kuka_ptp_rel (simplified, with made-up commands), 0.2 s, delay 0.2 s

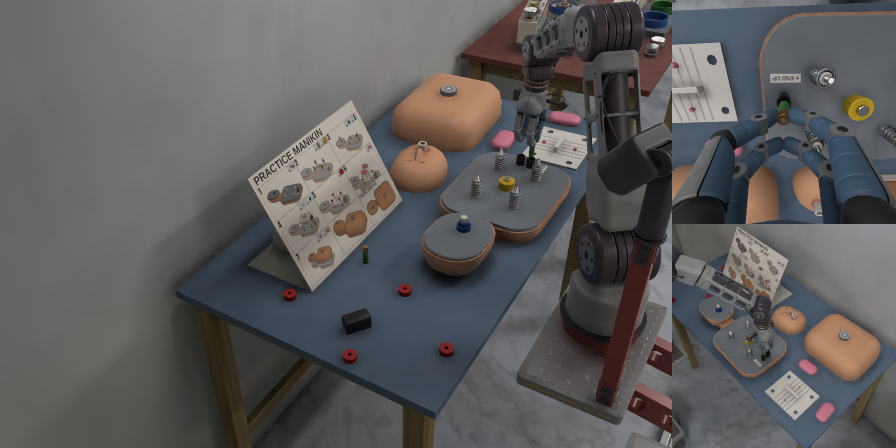R joints 51 25 99 1 54 -142, 660 -434 132, 3 -1 -100, 0 100 -1, 8, tips 18 -12 146, 18 12 146, -18 5 144, -18 -7 144. Torso joints 311. Base. Camera 129 1196 1108, 47 -65 -60, -83 -55 -5

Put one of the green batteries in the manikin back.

PTP_REL {A1 0.00, A2 0.22, A3 0.12, A4 0.01, A5 -0.35, A6 -0.01}
GRIP(0.0)
